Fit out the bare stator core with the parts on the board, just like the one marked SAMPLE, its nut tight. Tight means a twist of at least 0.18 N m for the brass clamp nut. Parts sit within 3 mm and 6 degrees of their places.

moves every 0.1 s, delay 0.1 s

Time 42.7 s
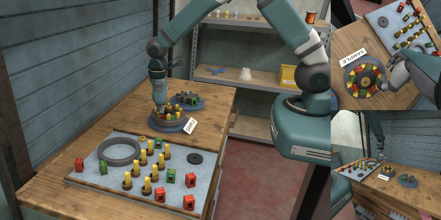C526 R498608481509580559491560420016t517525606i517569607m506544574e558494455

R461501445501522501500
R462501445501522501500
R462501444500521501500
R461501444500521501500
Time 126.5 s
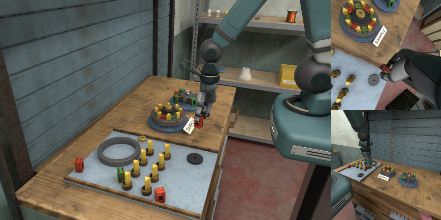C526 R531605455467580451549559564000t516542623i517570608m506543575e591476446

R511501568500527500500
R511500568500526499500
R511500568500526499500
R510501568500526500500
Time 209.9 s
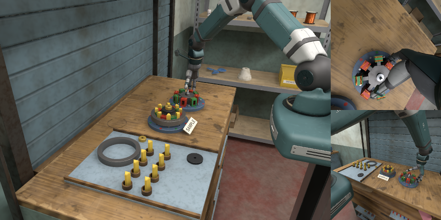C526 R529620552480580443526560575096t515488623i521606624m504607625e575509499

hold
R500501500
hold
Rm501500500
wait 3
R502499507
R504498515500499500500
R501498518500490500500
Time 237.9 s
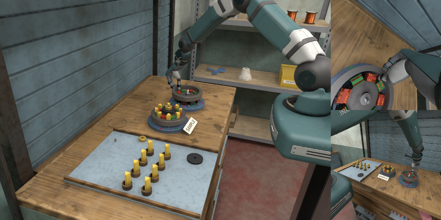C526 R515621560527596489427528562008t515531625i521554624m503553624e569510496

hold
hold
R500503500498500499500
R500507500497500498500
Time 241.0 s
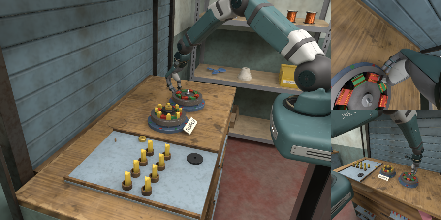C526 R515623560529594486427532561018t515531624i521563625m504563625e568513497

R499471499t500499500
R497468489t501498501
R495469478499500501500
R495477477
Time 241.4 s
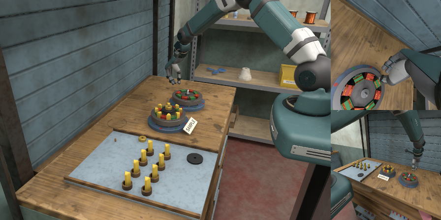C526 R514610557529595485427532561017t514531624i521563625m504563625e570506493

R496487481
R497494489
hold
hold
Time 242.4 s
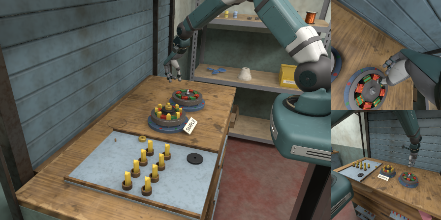C526 R512605551528595485427532561035t514515627i519582628m505550611e571500488

Rm501499474
Ri499507498m501499489
Rt500496499i499502499m500499494
hold
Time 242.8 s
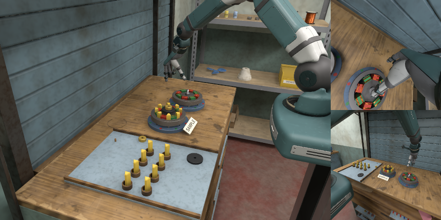C526 R512605551528595485427532561071t515489623i516605624m506544578e571500488

R499499496499501500500t500511501i499489501m500500497
R498497488498503500500t500512501i500483498
R496496476496507501500t500513501i500484496
R493497461494511502500t500509500i500485486
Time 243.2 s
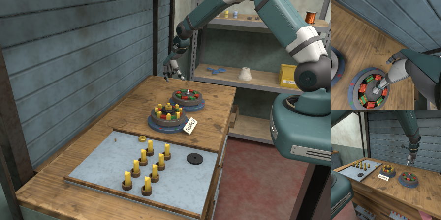C526 R512604547527594482429533562056t515496624i515591624m506544574e571499487

R490499448492515502500i501488485
R488500440491518501500t500502499i501489488
R487500435490520501500t500499497i502490495
R487500432490521500500t500504494i501490499
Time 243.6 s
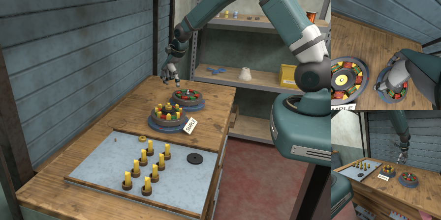C526 R507604524519592465444539573041t515504625i516576608m506544574e571493478

R486500432490521499500t501511486i502488500
R486501432491521498500t500512483i501489500
R486501432492521498500t500510487i500495500
R486500431493521497500t500508493i500496500
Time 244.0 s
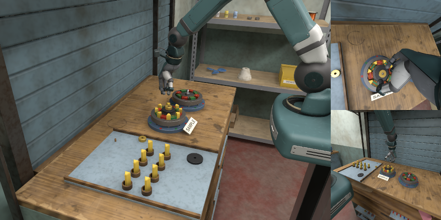C526 R502604495506586449468550581023t516516610i518563608m506544574e570489467

R486500431493521496500t501509498
R487500432494521496500t501511499
R487500432495521495500t501512500
R487500432496521495500t501504500i501497499
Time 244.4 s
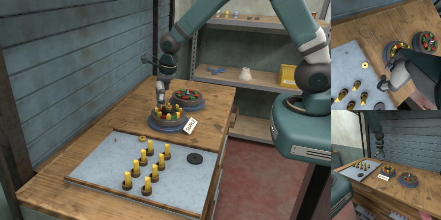C526 R496604465493581442497558581011t517526607i518561608m506544574e568487455

R488506440498518495500t501505497i502491495m500500498
R490518453499514496500t501501500i500499500m500500501
R494525471499509497500t500503500i499502501m500500501
R497524488500504499500t500502500i499501501m500500501
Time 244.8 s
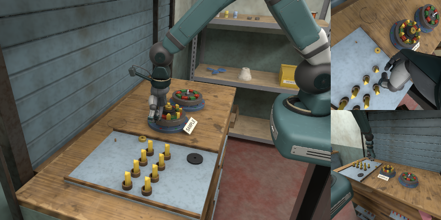C526 R491609442484580442520560577003t518532606i519556606m506544574e563489445

R499516498t500502501i500503501
R500507501t500501500
Ri500502501
hold
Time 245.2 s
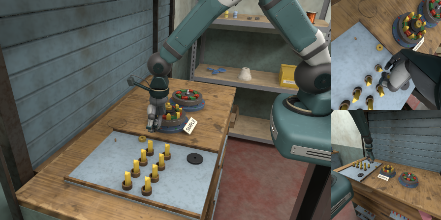C526 R491614441483580442522560577003t518534606i519560608m506544574e559492444

hold
Rt500503510
hold
Rt499501510
Rt499497507
Rt498495505
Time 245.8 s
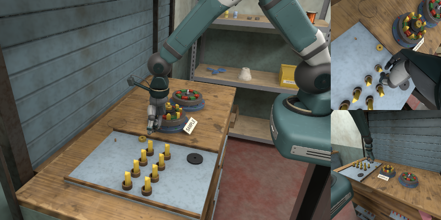C526 R491614441483580442522560577001t518536616i519560608m506544574e559492444

Rt499495504
Rt499496503
hold
Rt499498502
Rt499498502
hold
Rt500498501
R500502500
R499508499500501500500
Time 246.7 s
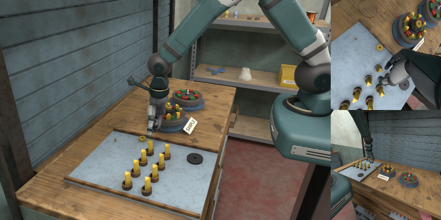C526 R491614441483580442522560577010t515527624i519560608m506544574e559492444

R498514498500503500500
R498518498
R498520498500502500500
R499515498
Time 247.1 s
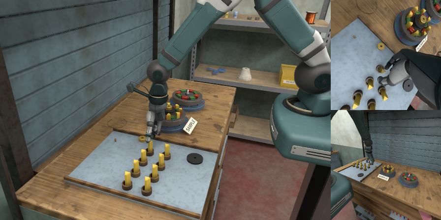C526 R490621440482580443524560576010t515526624i519560608m506544574e556495444

R499510498
R499504498
hold
hold
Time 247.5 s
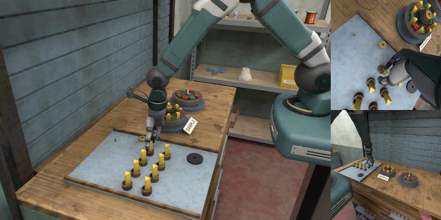C526 R490624439481580443525560576010t515526624i519560608m506544574e553497443

hold
Rt500497500
Rt500514499
Rt501517499
hold
Rt501509499
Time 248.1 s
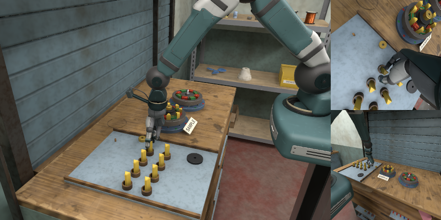C526 R490624439481580443525560576002t515535624i519560608m506544574e553497443

Rt501514495
Rt500513495
Rt502512496
Rt504509497
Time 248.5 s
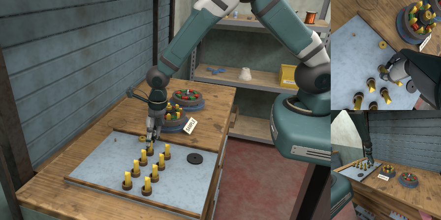C526 R490624439481580443525560576000t515540624i518562608m506544574e553497443

Rt506509497
Rt507509497
hold
hold
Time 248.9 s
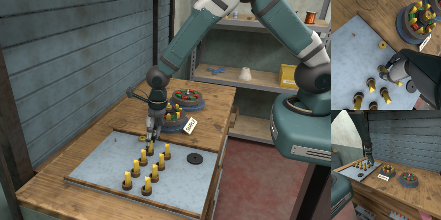C526 R490624439481580443525560576000t518540624i518563608m506544574e553497443

R500497500
R500491500
R500481500
R500471500
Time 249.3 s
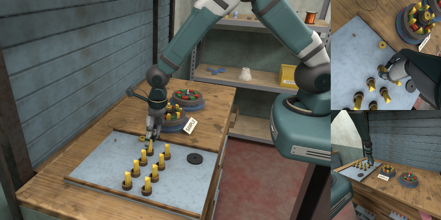C526 R490622439481580443525560576000t521541624i518563609m506544574e554496443

R502461503500502500500
R506456510500506500500
R517467528500516500500
R527484546500526500500
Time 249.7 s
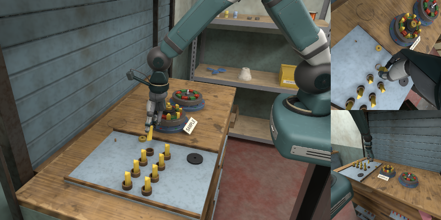C526 R491607441479580444528560575000t522541624i518563609m506544574e563489444

R531495555500532500500
R532499557500534499500
R533501557500534499500
R532501557500534500500
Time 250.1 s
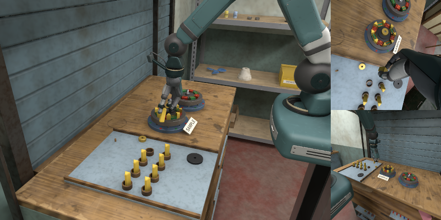C526 R502603463457580458556560556000t522541624i518563609m506544574e573483451

R532501557500535500500
R532501557500535499500
R531501557500534500500
R530501558500535500500
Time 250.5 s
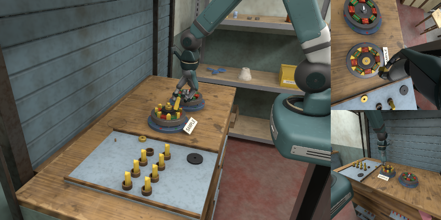C526 R515603488442580484577560522000t522541624i518563609m506544574e580481458

R530501558500535500500
R529501557500535500500
R529501557500534500500
R528501556500533500500
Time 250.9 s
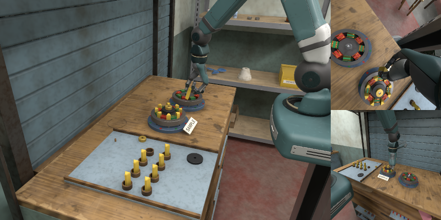C526 R527603514441580514578560482000t522541624i518563609m506544574e583482466

R524505549500529500500
R519509539500524500500
R511514524500515500500
R504516510
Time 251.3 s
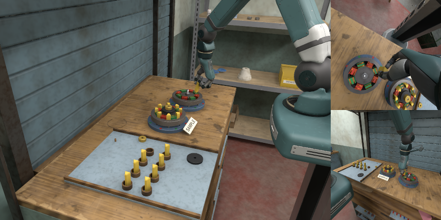C526 R538604535452580536564560452000t522541624i518563609m506544574e584486476

R501511502
hold
hold
hold
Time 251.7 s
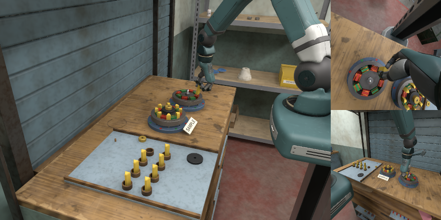C526 R539609538454580539561560449000t522541624i518563609m506544574e583488480

R500500500500501500500
hold
hold
R500503498500496500500
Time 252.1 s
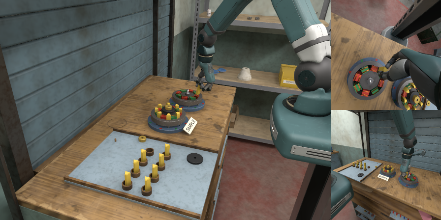C526 R539609538454580539561560448000t522541624i518563609m506544574e583488480

R500506497500493500500
R499507498500494500500
R498507501
R497505503
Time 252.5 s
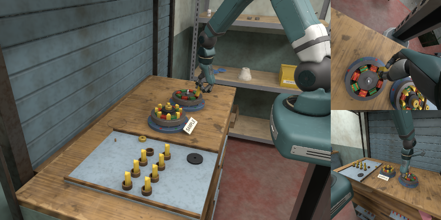C526 R539611537452580536564560452000t522541624i518563609m506544574e582489480

R495504505
R495504505
R495507504
R496509503
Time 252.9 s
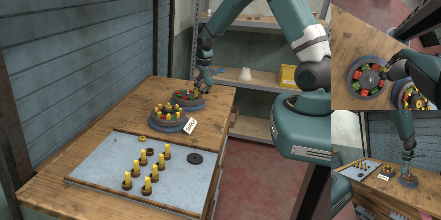C526 R537613539452580535564560453000t522541624i518563609m506544574e580491482

R498510502
R499511501
R499512501
R498510502
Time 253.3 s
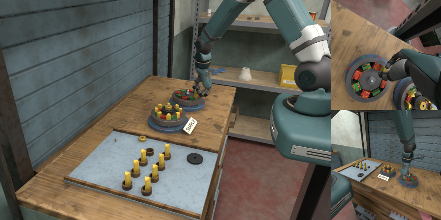C526 R536617539452580535564560452000t522540624i518563608m506544574e578493484

R497508502
R498505502
hold
Rt502509497
